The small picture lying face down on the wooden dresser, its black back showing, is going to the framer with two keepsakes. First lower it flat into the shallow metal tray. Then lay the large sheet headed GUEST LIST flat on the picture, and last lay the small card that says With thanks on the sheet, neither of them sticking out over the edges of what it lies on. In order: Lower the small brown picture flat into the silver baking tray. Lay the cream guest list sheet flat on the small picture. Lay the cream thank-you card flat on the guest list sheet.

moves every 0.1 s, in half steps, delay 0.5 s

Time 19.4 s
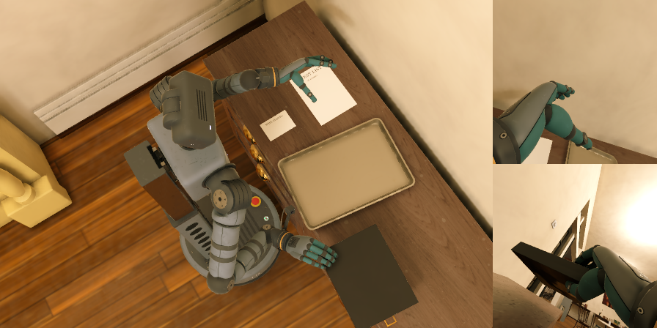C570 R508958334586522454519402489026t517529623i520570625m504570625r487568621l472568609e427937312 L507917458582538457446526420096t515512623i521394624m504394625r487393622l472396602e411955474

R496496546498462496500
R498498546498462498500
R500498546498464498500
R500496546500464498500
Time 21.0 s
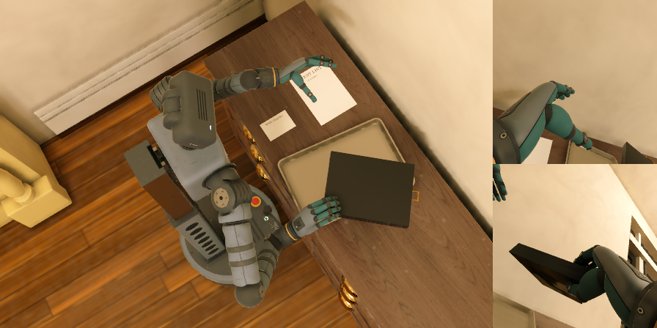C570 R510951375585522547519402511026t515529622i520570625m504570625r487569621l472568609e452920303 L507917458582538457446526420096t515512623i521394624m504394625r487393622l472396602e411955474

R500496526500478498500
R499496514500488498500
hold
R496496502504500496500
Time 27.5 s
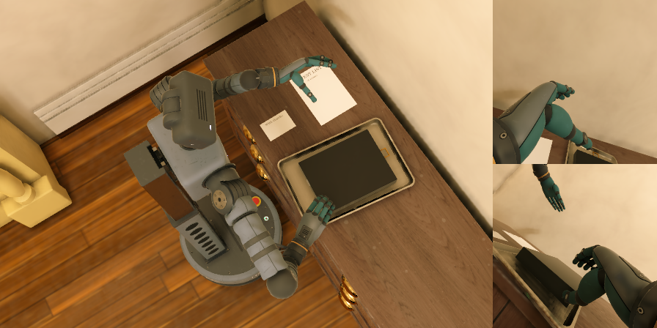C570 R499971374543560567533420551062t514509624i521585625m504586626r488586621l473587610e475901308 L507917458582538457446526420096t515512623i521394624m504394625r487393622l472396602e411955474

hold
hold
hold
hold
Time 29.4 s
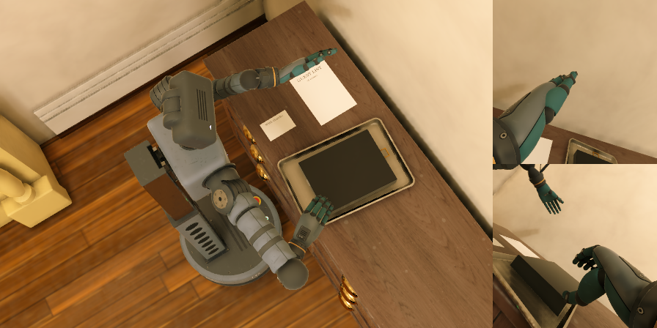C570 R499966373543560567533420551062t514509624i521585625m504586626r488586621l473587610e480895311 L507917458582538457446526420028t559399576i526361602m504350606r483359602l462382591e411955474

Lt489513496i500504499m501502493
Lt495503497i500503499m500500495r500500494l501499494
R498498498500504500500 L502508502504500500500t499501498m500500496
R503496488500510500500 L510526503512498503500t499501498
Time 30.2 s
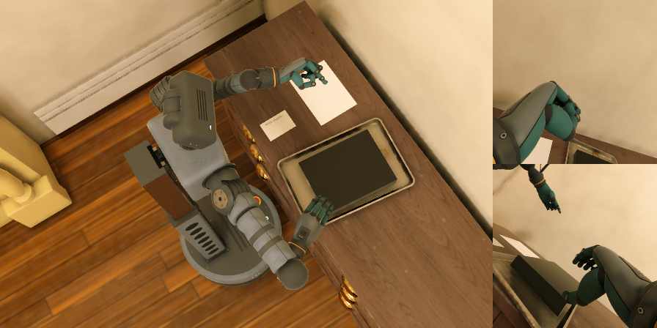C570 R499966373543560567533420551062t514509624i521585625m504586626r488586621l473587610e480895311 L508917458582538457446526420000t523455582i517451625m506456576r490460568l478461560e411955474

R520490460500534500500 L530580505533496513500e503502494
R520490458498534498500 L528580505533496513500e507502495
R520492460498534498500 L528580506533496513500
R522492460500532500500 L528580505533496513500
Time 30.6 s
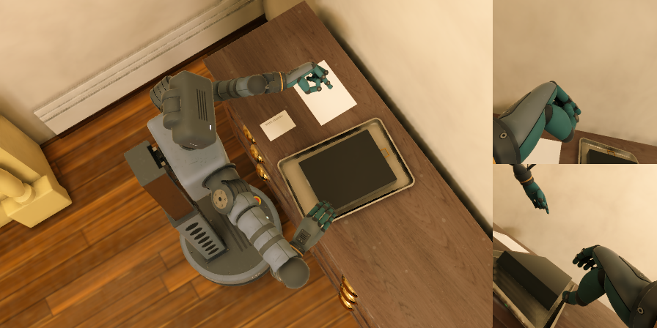C570 R502964366554561558542420544062t514509624i521585625m504586626r488586621l473587610e481893311 L514931460579552468446537425000t521456580i517452625m506456574r490460566l478461560e410956473

R522488462500532500500 L530580505535496513500
R519486464500534500500 L530582505535496513500
R517484467500534500500 L530580505533496513500e528498478
R517482469500530500500 L530578507531496513500
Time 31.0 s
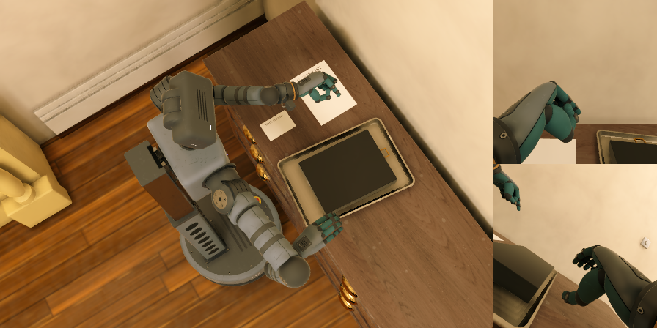C570 R508962356567561542551421533062t514509624i521585625m504586626r488586621l473587610e481893312 L520950461574566485443549434000t521456580i517452625m506456574r490460566l478461560e411957471

R514484475498526500500 L526568506527498510500
R510486481498522500500 L518556502523498508500
R505490488500514498500 L510536503516498505500
R501496494 L504514502
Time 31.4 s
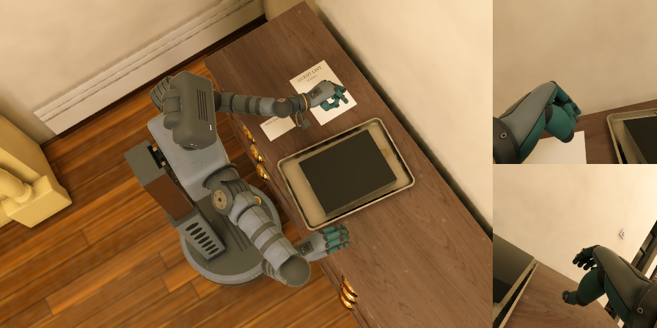C570 R513959347575561524558421518062t514509624i521585625m504586626r488586621l473587610e482891312 L527968463567574506439559447000t521456580i517452625m506456574r490460566l478461560e415957466

R498498500500502500500
hold
hold
hold
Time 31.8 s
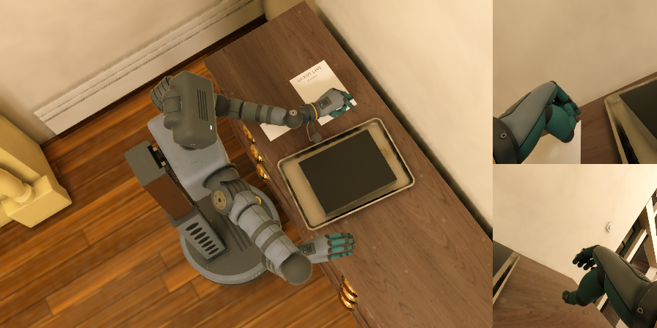C570 R516957342578562512561421510062t514509624i521585625m504586626r488586621l473587610e482889313 L532980464562576519436563456000t521456580i517452625m506456574r490460566l478461560e420957462

hold
L494498501
hold
hold
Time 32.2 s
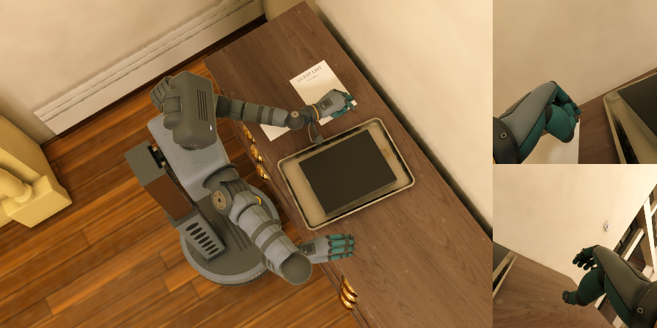C570 R516957342578562511561421509062t514509624i521585625m504586626r488586621l473587610e482889313 L532981464561576520436563457000t521456580i517452625m506456574r490460566l478461560e421956461

L498498502
hold
L498502502
L498512502
L496524500
L496532500
L496532502
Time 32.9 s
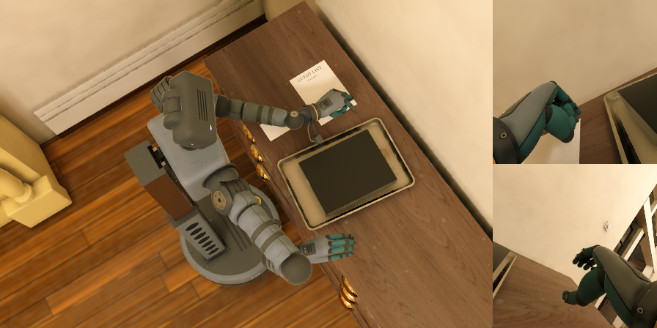C570 R516957342578562511561421509062t514509624i521585625m504586626r488586621l473587610e482889313 L532981464561576520436563457000t521456580i517452625m506456574r490460566l478461560e421957461

L494524503
L489514507
L481506514i500501500
L468506523
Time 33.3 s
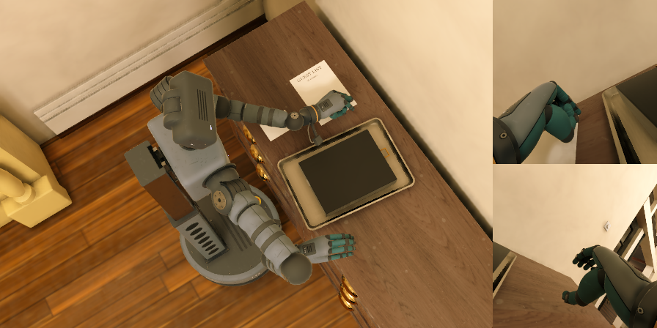C570 R516957342578562511561421509062t514509624i521585625m504586626r488586621l473587610e482889313 L532985464561576520436563457000t521456580i517452625m506456574r490460566l478461560e421957461

L453504534
L440504545e446506539
L435506550e442502545
L433506550i500502499e440498541
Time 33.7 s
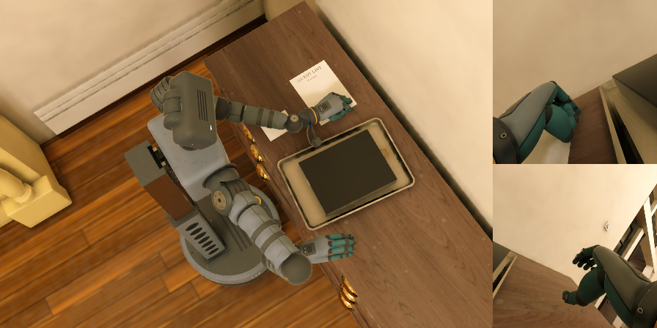C570 R516957342578562511561421509062t514509624i521585625m504586626r488586621l473587610e482889313 L531989465562576520436563457000t521456580i517451625m506456574r490460566l478461560e420957460

R498498500 L433506548
L433506548
L435506548
L440506545i500501500
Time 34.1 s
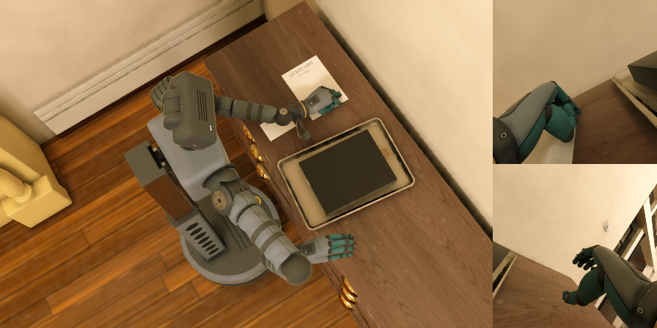C570 R516957342578562511561421509062t514509624i521585625m504586626r488586621l473587610e482889313 L521989473562576520436563457000t521456580i517451625m506456574r490460566l478461560e411959465

L455504534
L470500521i500499500
L484488517500498502500
L494478518500494502500
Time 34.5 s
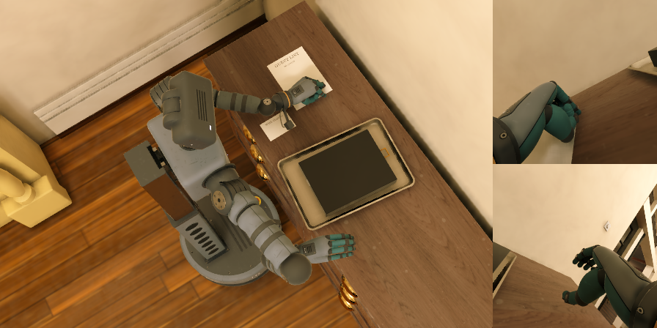C570 R516957342578562511561421509062t514509624i521585625m504586626r488586621l473587610e482889313 L506989484562576520436564457000t521456580i517453624m506456574r490460566l478461560e395957475

L500480540502488500500e509492515
L498490564500480500500i500498501e513492513
L497498578500478500500e515496509
L497502576500478498500e518498504
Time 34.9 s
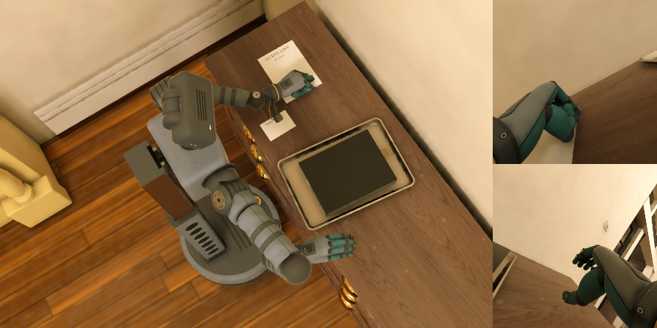C570 R516957342578562511561421509062t514509624i521585625m504586626r488586621l473587610e482889313 L499988489561577520436563456000t521456580i518454624m506456574r490460566l478461560e388955479

L497512552500484498500
L498518526500492500500
L497514510
hold
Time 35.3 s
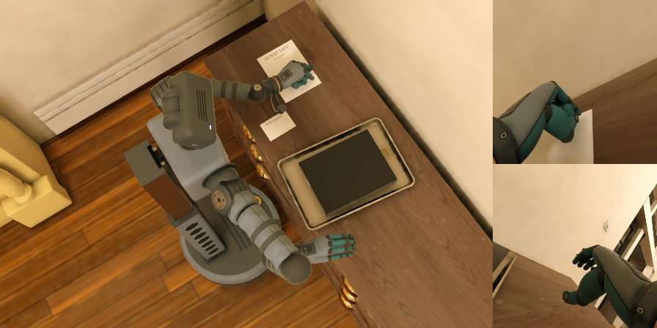C570 R516957342578562511561421509062t514509624i521585625m504586626r488586621l473587610e482889313 L499986502558577528441563449000t521456580i518453624m506456574r490460566l478461560e391954481

Li499500500
hold
L496502500
L492506499
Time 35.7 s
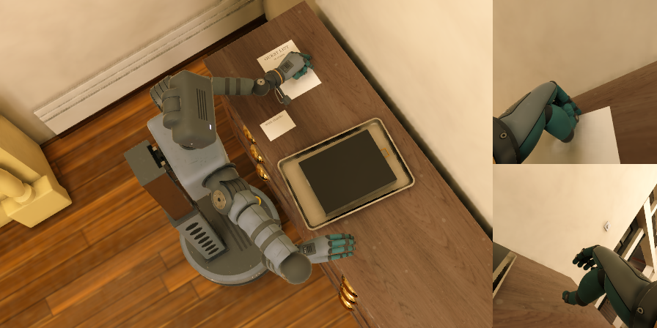C570 R516957342578562511561421509062t514509624i521585625m504586626r488586621l473587610e482889313 L499989510556577532446563444000t521456580i518452624m506456574r490460566l478461560e393954481

L486508499
L472508499
L458506498
L440506497
L426506495i501504499
L418506493i501505498
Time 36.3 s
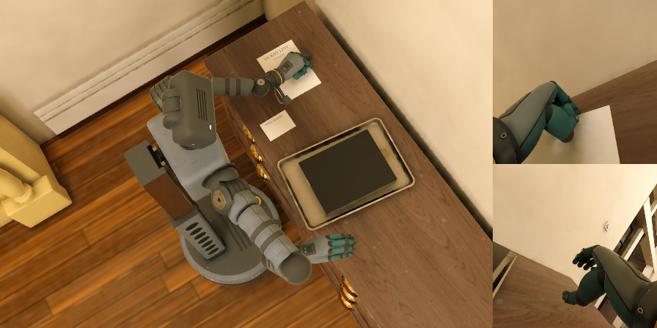C570 R516957342578562511561421509062t514509624i521585625m504586626r488586621l473587610e482889313 L499989509556576532446563444000t521456580i517451625m506456574r490460566l478461560e392954480

L418506493i501506498e431476506
L418506493e435472506
L418506495i501508497e436468502
L418506495i501506498e438466500
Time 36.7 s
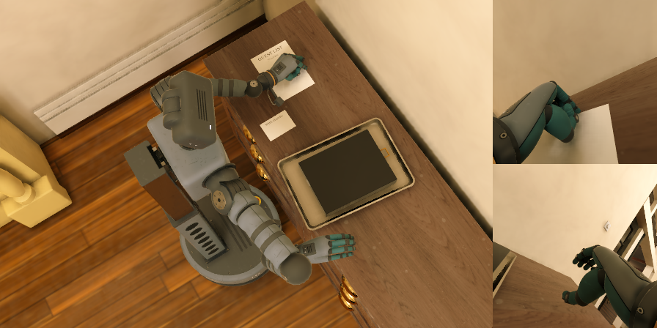C570 R516957342578562511561421509062t514509624i521585625m504586626r488586621l473587610e482889313 L489989509556576532446563445000t521456580i517449626m506456574r490460566l478461560e381953481

L418506493e442462501
L416508492e446458501
L418506493i501506498e450454501
L422506493e455454504
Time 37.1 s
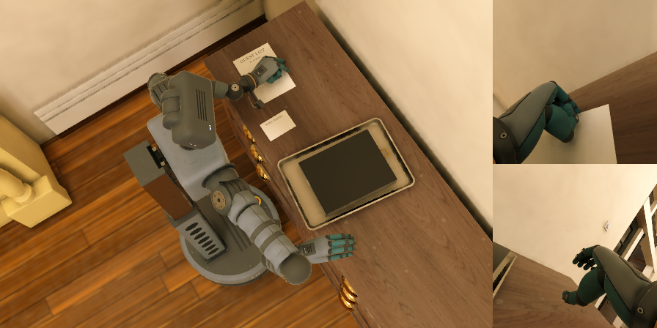C570 R516957342578562511561421509062t514509624i521585625m504586626r488586621l473587610e482889313 L472989507556576532446563445000t521456580i517449625m506456574r490460566l478461560e366947481

L428506494i501507498e465456505
L444504495e475464506
L464498497i501509497e486474505
L482486496500498500500e491482505
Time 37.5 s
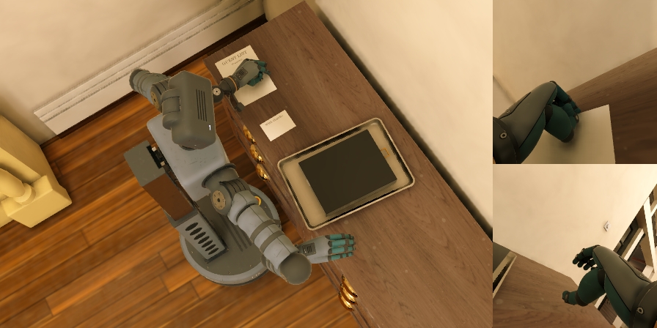C570 R516957342578562511561421509062t514509624i521585625m504586626r488586621l473587610e482889313 L455989506556576532446563445000t521456580i517449625m506456574r490460566l478461560e354937482

L493470493504494498500e492486503
L493452483512488495500i500501499
L486444475519482492500i500499501
L484446472521480492500
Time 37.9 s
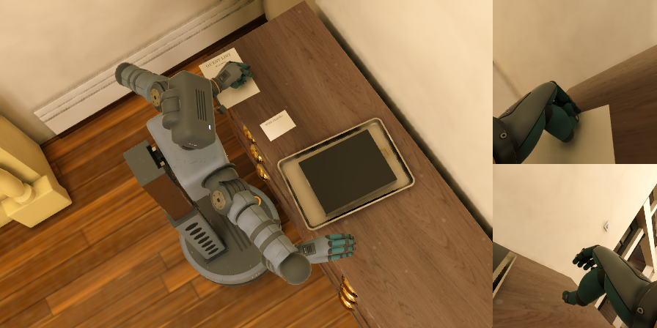C570 R516957342578562511561421509062t514509624i521585625m504586626r488586621l473587610e482889313 L443989505556576532446563445000t521456580i517452625m506456574r490460566l478461560e348929483

L486456477519482494500i500498501
L491474487510488495500i499497501
L496492496i499497501
hold
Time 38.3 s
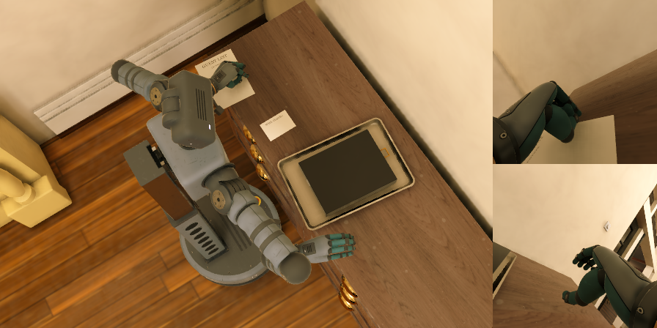C570 R516957342578562511561421509062t514509624i521585625m504586626r488586621l473587610e482889313 L441981502556573540451568445000t521456580i518456623m506456574r490460566l478461560e345929481

hold
hold
hold
hold
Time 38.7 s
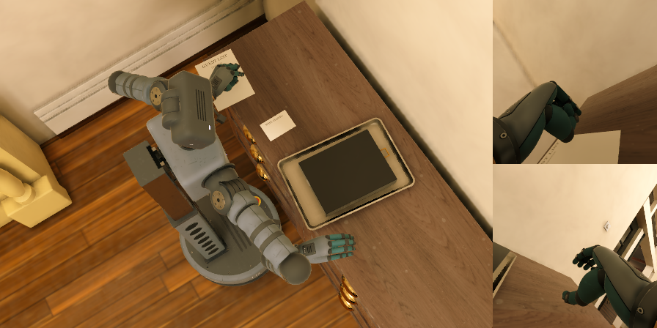C570 R516957342578562511561421509062t514509624i521585625m504586626r488586621l473587610e482889313 L438973499553565554460575448000t521456580i517453624m506456574r490460566l478461560e344932475

L498502500
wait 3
Lt500500502i500497501m500500501
Lt499501515i499483504m500499512
Lt497517537i501464504m499491532
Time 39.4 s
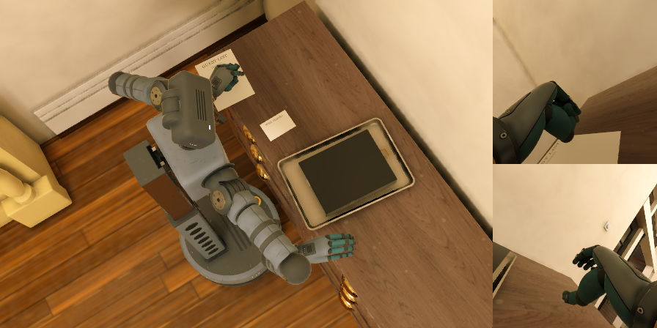C570 R516957342578562511561421509062t514509624i521585625m504586626r488586621l473587610e482889313 L438973499553565554460575448000t521456580i517452625m506456574r490460566l478461560e344932475

Lt495545541i504457501m499462546
Lt496551527i505465498m501441537l501500500
Lt498538507i505479497m501448518
Lt499519498i504486496m501474502
Lm500490499
hold
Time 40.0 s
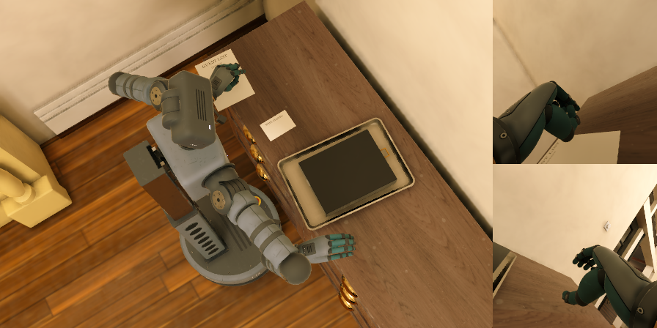C570 R516957342578562511561421509062t514509624i521585625m504586626r488586621l473587610e482889313 L438973499553565554460575448007t519462607i517428629m505453597r490460566l478461560e344932475

hold
Lt500501500
hold
L492500495502500500500t500492501i500501499m500505500
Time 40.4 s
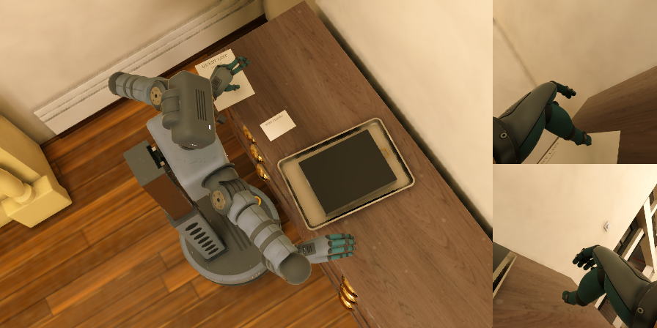C570 R516957342578562511561421509062t514509624i521585625m504586626r488586621l473587610e482889313 L438973499553565554460575448096t516510624i523399626m506397625r490460566l479461560e344932475

L476502482506496499500t500487502i500507500m500510501
L455506466509492495500t500486501i500508499m500513500
L436508454513488493500t500490501m500512500
L425510445517486493500t500495500i500507499m500512500
L421510441517486493500i500511500m500512500
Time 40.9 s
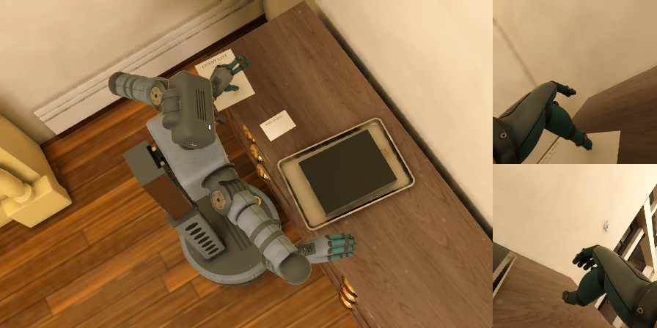C570 R516957342578562511561421509062t514509624i521585625m504586626r488586621l473587610e482889313 L438973499553565554460575448096t515512623i523399626m506394625r490460566l479461560e344932475

L421510441517486493500t500499498i500513500m500512500
L423512443515486493500t500493499i500512500m500512500
L432516452513486493500t500490500i500512500m500512500
L453528470508490497500t500489500i500512500m500511500
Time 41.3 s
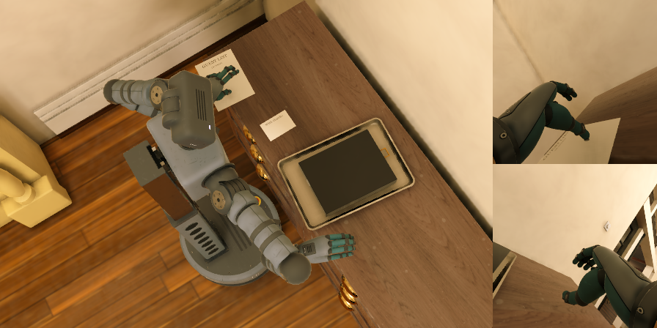C570 R516957342578562511561421509062t514509624i521585625m504586626r488586621l473587610e482889313 L427974491551559562466581452073t515496627i523408625m506409625r490460566l479461560e340932468

L475538490502494500500t500489500i500505500m500505500
L493546507498496502500t500489500i500505500m500504500
L505550516494498503500t500489500
L509544517494500503500t500498499i500504499m500504499r500500499l500500499
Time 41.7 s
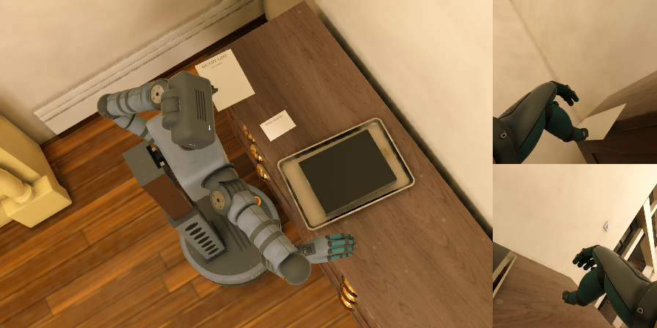C570 R516957342578562511561421509062t514509624i521585625m504586626r488586621l473587610e482889313 L409977477546547575476588459050t515490624i523425625m506426625r490460566l479461560e336932453

L505532512496500502500t499500500i500501500m501500500r500499500l501500500
L501516506t500499500m501500500r500499500
L500504502498500502500t500492499i500502500m500502499r500500499l500500499
Lt500499500i500499500m500499500r500501500l500500499
